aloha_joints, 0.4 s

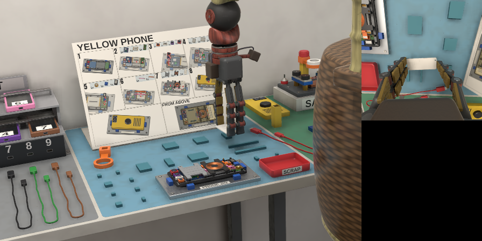R joints -4 46 23 95 0 15 -80, 577 41 870, 1 0 -100, 99 -11 1, 72. Torso joints 407. Base. Camera -623 825 1386, 83 -45 -33, -50 -87 -7
[-0.073, 0.799, 0.402, 1.657, 0.002, 0.268, -1.390, 0.54, 0.407, 0.000, 0.000, 0.000]

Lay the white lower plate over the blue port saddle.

[-0.179, 0.705, 0.484, 1.810, 0.069, 0.137, -1.299, 0.51, 0.407, 0.000, 0.000, 0.000]
